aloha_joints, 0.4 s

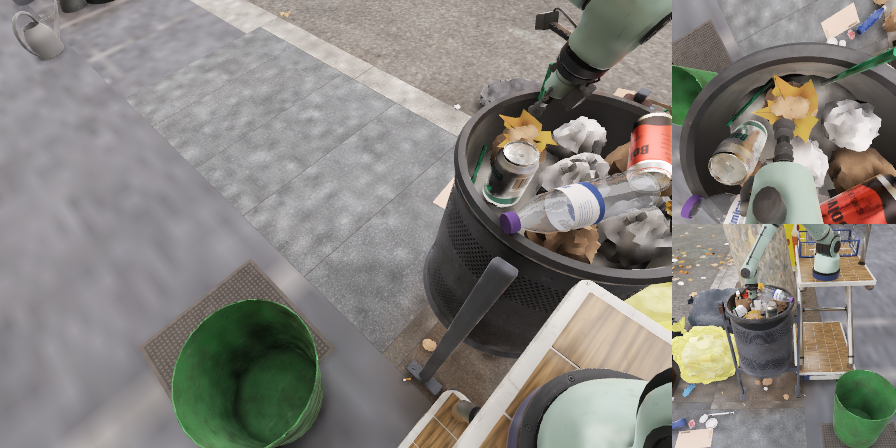R joints 41 44 -17 105 50 30 93, 563 -499 939, 26 -4 -96, -17 -99 -1, 40. Camera 420 77 1368, 44 -34 -83, -69 -72 -7
[0.723, 0.766, -0.299, 1.834, 0.870, 0.526, 1.630, 1.00]

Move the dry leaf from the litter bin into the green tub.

[0.639, 0.837, -0.373, 1.797, 0.803, 0.543, 1.750, 1.00]
